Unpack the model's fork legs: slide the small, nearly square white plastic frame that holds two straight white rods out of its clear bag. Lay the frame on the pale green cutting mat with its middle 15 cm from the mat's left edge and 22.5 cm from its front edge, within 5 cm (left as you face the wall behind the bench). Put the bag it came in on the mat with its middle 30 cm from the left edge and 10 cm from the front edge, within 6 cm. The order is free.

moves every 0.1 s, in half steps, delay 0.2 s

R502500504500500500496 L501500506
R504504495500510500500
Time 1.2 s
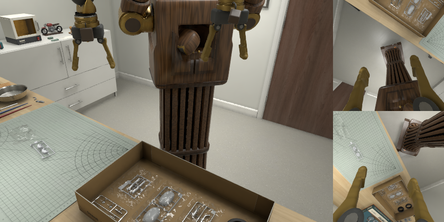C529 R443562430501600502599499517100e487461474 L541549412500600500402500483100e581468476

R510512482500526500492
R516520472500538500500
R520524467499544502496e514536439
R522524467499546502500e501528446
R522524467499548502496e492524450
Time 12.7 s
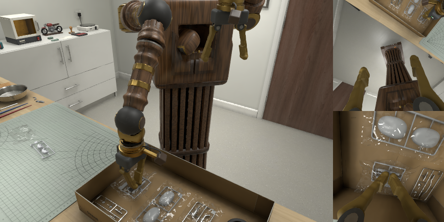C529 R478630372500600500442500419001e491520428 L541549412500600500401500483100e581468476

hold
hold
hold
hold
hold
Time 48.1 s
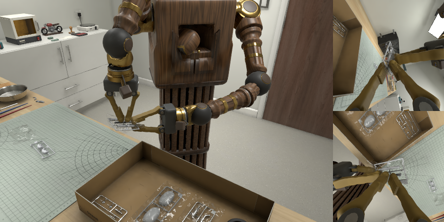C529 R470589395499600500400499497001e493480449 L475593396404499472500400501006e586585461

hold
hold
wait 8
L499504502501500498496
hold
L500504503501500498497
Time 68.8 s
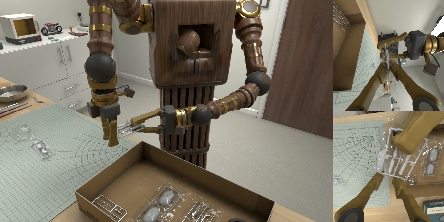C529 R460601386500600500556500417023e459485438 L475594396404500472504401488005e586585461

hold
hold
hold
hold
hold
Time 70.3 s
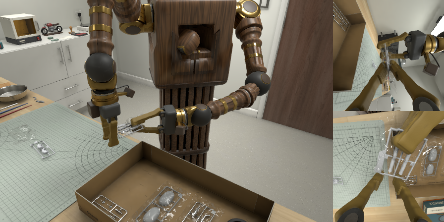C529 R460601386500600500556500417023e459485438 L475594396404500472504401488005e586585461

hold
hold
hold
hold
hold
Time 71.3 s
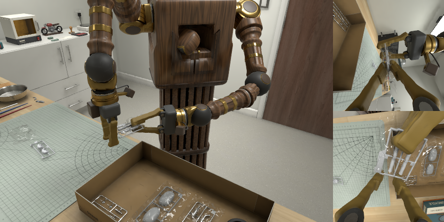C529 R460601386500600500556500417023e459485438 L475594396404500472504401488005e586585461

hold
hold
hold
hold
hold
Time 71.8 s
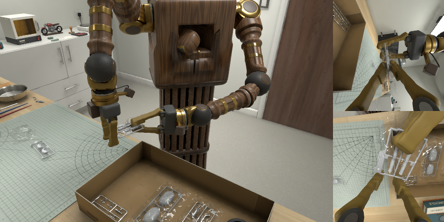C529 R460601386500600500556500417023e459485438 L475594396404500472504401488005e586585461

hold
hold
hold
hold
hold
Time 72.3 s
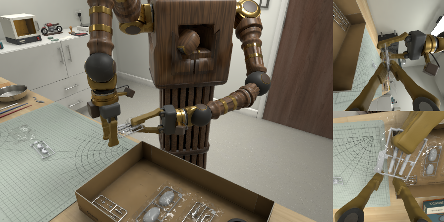C529 R460601386500600500556500417023e459485438 L475594396404500472504401488005e586585461

hold
hold
hold
hold
hold
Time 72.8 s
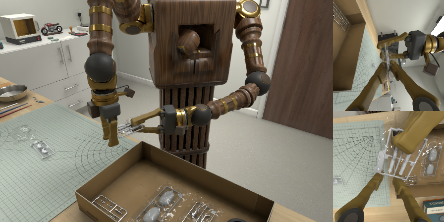C529 R460601386500600500556500417023e459485438 L475594396404500472504401488005e586585461

hold
hold
hold
hold
hold
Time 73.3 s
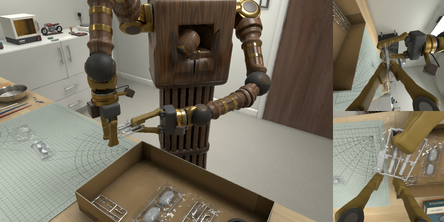C529 R460601386500600500556500417023e459485438 L475594396404500472504401488005e586585461

R501498506
R505498507
R506498508
R508498509
R508498509
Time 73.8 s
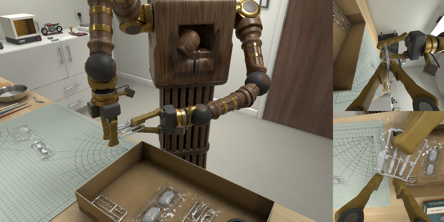C529 R461601387500600500556500417023e459485438 L475594396404500472504401488005e586585461

R510498510
R510498510
R511498512e504526480
R514498514
R519498518
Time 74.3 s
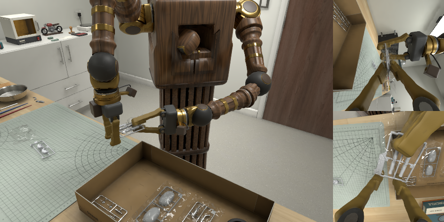C529 R461601387500600499556500417023e460485439 L475594396404500472504401488005e587585461

R523498522
R526498522
hold
hold
R526498524
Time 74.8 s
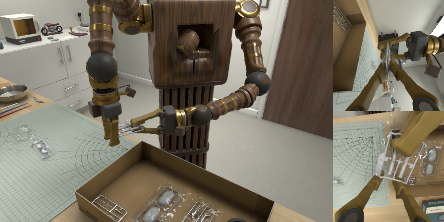C529 R461601387500600499556499417023e459484439 L475595396404500472503401488005e586585461

hold
hold
R516500516502504501500
R505498507502506501537
R498494499
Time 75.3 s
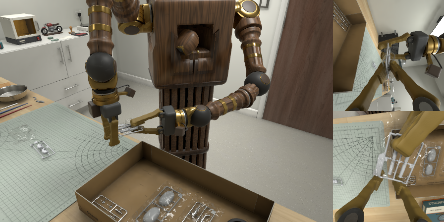C529 R461601387501600499556499417022e459484439 L474595396404500472503401488005e586585461

R489488494500506503540
R483484496499504502540
R492476501499502502540
R520466514499500502524
R544458526
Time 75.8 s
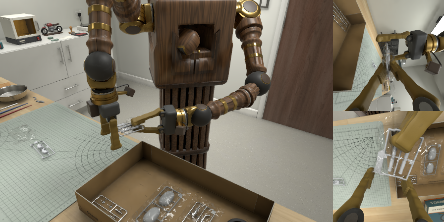C529 R460600386500600500553500415076e458485439 L474594396404500472504401488005e586585461

R562460535
R567468542
R570480545
R568490546501500498497
R558508540
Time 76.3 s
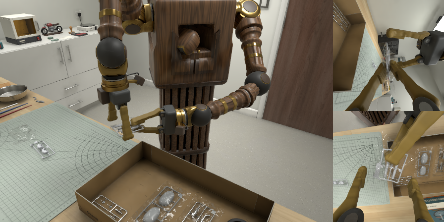C529 R469592391500600500553500415100e464478444 L475594396404500472504401488005e586585461

R544524534501500498493
R526540522
R514544514
R505532507
hold
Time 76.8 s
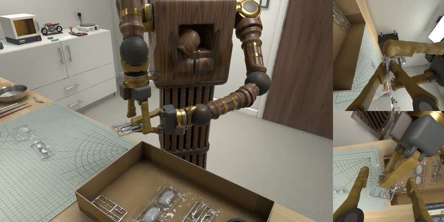C529 R480595398500600500553500415091e473477446 L475594396404500472504401488005e586585461

hold
hold
hold
R499498504500496500490
R502498504500494500490
R502498504500494500490
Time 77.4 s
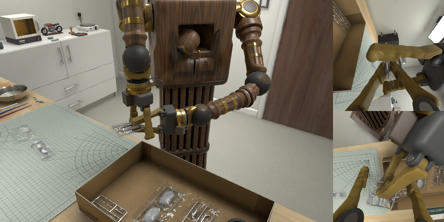C529 R481599398500600500553500415091e473479444 L475594396404500472504401488005e586585461

R502498504499498502490
R499500504499500502490
R499498504500500500490
R499498504498500499490
R500498503498500499497
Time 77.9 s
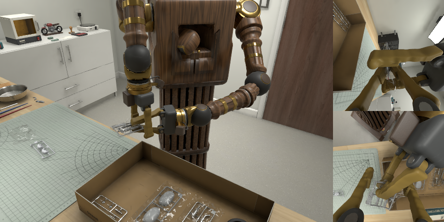C529 R481599399500600500556500417071e474479444 L475594396404500472504401488005e586585461

hold
R500498503500500500500
hold
hold
hold
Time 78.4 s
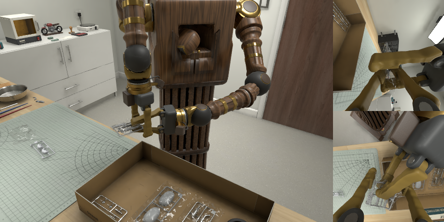C529 R482599399500600500556500417059e474479444 L475594396404500472504401488005e586585461

hold
hold
hold
hold
hold
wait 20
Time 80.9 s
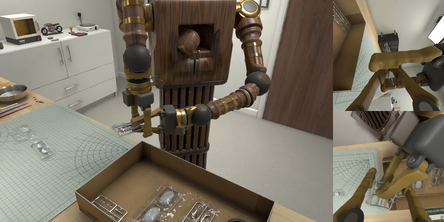C529 R481599399500600500556500417059e473479444 L475594396404500472504401488005e586585461

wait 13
R499500504500500500490
hold
hold
R500498503
hold
R497498500500500500493
R494498498500500500504
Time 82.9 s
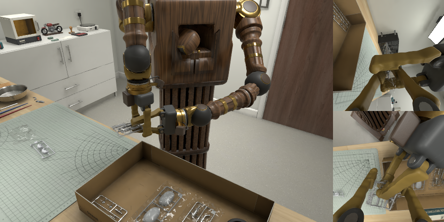C529 R481599399500600500556500417054e473479444 L475594396404500472504401488005e586585461

R490498497
R488498495
R488498495
R488500495
R488500493
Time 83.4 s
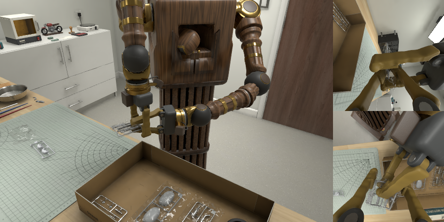C529 R481599398500600500555500417054e473479443 L474594396404500472504401488005e585585461

R486500491
R486500491
R486498491
R486500491
R485500490
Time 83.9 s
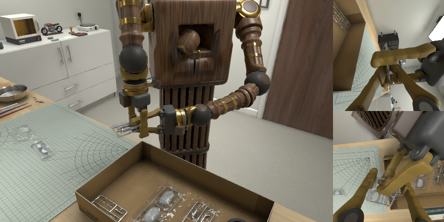C529 R479599397500600501555501417054e472480443 L474594396404500472504401488005e585585461

R485500493
R487498494
R492498494
R498498490
hold
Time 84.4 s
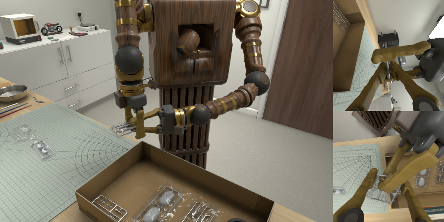C529 R476599397500600501555501417054e470480443 L473594397404500472503401488005e585585461

hold
hold
hold
hold
L503496505500500500516
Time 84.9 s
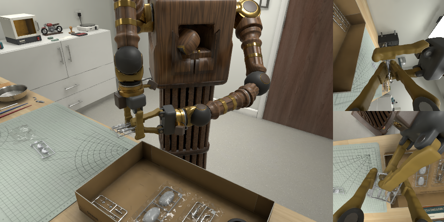C529 R476599395500600501555501417054e470480442 L474594396404500471504401488005e585585461

hold
hold
L502498504
L502498504498500499506
L511498506
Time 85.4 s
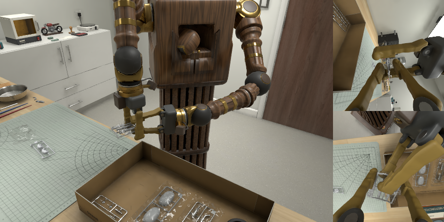C529 R476599395500600500556500417054e470480442 L475594396404500471504401488022e586585461

L519496508497496497500
L524496509493490496500
L523496506487482494500
L519496505484478494500
L517496504484476494500
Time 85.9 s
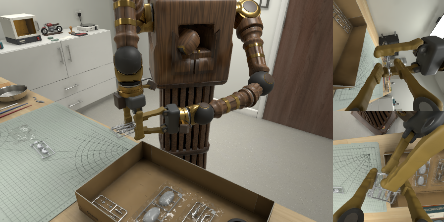C529 R476599395500600500556500417054e470480442 L478594397405500468503400491028e589585462

L510496503488484495500
hold
hold
L500496503
hold
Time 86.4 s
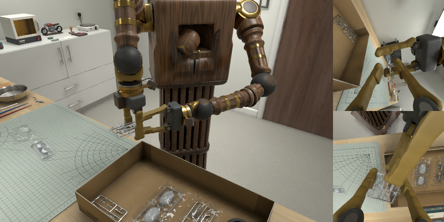C529 R476599395500600500556500417054e470480442 L480594397410500457500400500028e593587464

L500496503497498500497
L496496499496496499500
L494496495493492496495
L492494491491490495500
L494494492489490494500
L495496496493492496500
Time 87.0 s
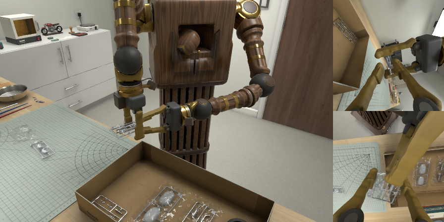C529 R476599395500600500556500417054e470480442 L480594396411500454499400502022e592588465

hold
hold
L499494504500500500496
hold
hold
